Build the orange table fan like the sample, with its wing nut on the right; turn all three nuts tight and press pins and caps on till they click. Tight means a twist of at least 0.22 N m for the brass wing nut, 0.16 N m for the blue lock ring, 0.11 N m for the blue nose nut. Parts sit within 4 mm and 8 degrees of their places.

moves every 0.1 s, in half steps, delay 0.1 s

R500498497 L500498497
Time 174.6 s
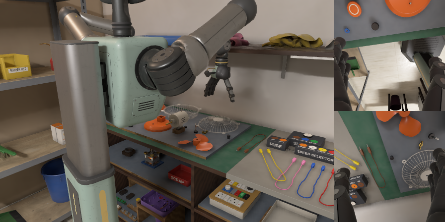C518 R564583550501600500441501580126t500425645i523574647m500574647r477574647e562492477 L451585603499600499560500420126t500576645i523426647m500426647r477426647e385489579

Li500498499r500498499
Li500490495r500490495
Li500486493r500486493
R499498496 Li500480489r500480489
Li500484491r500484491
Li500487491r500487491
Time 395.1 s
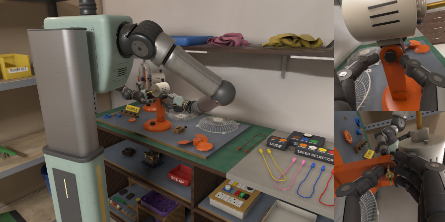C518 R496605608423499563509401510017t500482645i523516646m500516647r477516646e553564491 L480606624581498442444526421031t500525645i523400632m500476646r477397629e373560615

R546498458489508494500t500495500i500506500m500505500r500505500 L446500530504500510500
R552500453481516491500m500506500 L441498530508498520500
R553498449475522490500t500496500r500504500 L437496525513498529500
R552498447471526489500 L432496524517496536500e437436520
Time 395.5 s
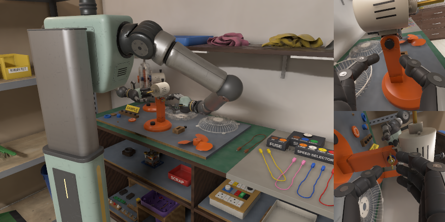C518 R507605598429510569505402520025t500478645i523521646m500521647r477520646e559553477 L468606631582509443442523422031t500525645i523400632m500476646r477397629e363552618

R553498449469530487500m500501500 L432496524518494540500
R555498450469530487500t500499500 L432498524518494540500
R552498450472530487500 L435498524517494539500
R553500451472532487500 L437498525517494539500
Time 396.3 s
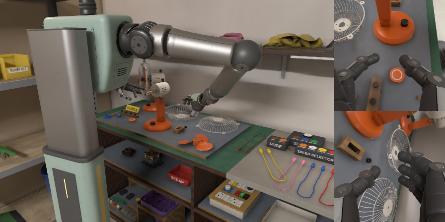C518 R530606578467550580507417555028t500476645i523522646m500522647r477522647e563524459 L442607642566563459441509420031t500525645i523400632m500476646r477397629e344531620

R552500450477536486500 L437498523518490538500
R552500453478536488500 L438498524521490538500e490462501
R552502453478536488500 L438500524521488538500e493466501
R553502451479536486500 L438500524521488538500e497472500
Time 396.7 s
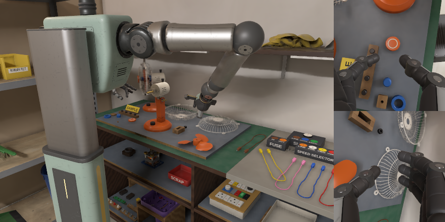C518 R544607566496567574518428567028t500476645i523522646m500522647r477522647e562509455 L426608649545586476446505416031t500525645i523400632m500476646r477397629e339521619

R550502451482538486500 L438500521521488535500e498476504
R550502454482536486500 L438500521521488535500
R540502464486530488500 L438500521522488536500
R528500474492520491500 L441500521523488534500
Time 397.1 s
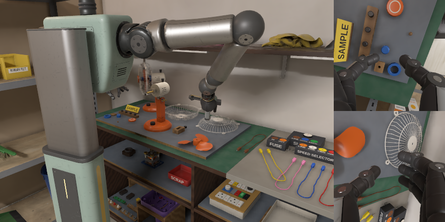C518 R555608556521576562530435570028t500476645i523522646m500522647r477522647e561504455 L412608654522597494453505412031t500525645i523400632m500476646r477397629e338516619

R513500485496510496500 L453502516519490526500
L467500511513494520500
L483500505
hold
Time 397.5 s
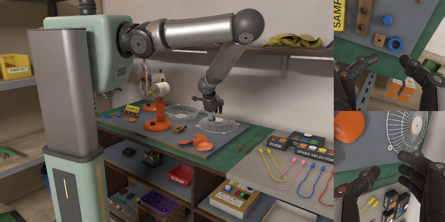C518 R558608554528577558533436569028t500476645i523522646m500522647r477522647e561504455 L403609658506600506457508410031t500525645i523400632m500476646r477397629e339515620

hold
L499498499
hold
R499490499e500500497 L499490499e501488501
R499476499e500486497 L499476499e501474501
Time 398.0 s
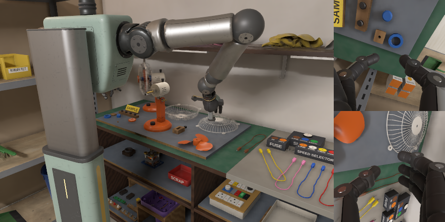C518 R558607554528577558533436569028t500476645i523522646m500522647r477522647e561504454 L403608658504600506457507410031t500525645i523400632m500476646r477397629e339514620

R499460499e501468501 L499460499e504460502
R499450496e501454501 L499450499e504454502
R499440499e500448500 L499440499e501450501
R499442499e500450500 L499442499e501450501
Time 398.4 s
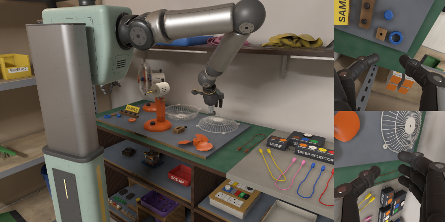C518 R558597554528577558533436569028t500476645i523522646m500522647r477522647e561494454 L403598658504600506457508410031t500525645i523400632m500476646r477397629e339504620

R499450499e501456501 L499450499e504454502
R499454499e501460501 L500456497e504456502
R499452499e501460501 L499452499e504454502
R499458499e503464503 L499458499e504456502
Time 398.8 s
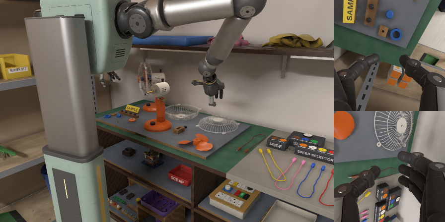C518 R558587554528577558533436569028t500476645i523522646m500522647r477522647e561486454 L403589658504600506457508410031t500525645i523400632m500476646r477397629e339497620

R497468497e504472504 L499468499e504462502
L497486497
R499496499
hold
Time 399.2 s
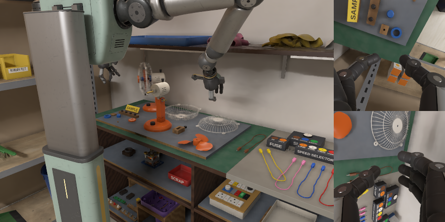C518 R558583554528577558533436569028t500476645i523522646m500522647r477522647e561479454 L403584658504600506457507410031t500525645i523400632m500476646r477397629e340489620

hold
hold
hold
B499497509
B496492525
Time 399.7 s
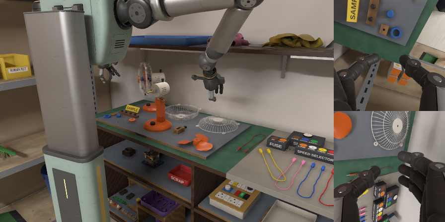C518 R558582554528577558533436569028t500476645i523522646m500522647r477522647e562479455 L403584658504600506457508410031t500525645i523400632m500476646r477397629e339489619

B494486543
B492482555
B491480560
B492481558
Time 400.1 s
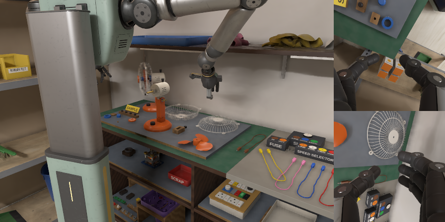C518 R555582565521577561525436572028t500476645i523522646m500522647r477522647e569479466 L388584651503600507467507406031t500525645i523400632m500476646r477397629e330489605

B493485548
B496490532
B498496514
hold
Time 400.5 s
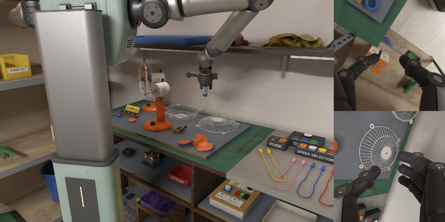C518 R550582577512576563514436575028t500476645i523522646m500522647r477522647e578479482 L373583639502600507481508402031t500525645i523400632m500476646r477397629e321489586

hold
hold
hold
hold
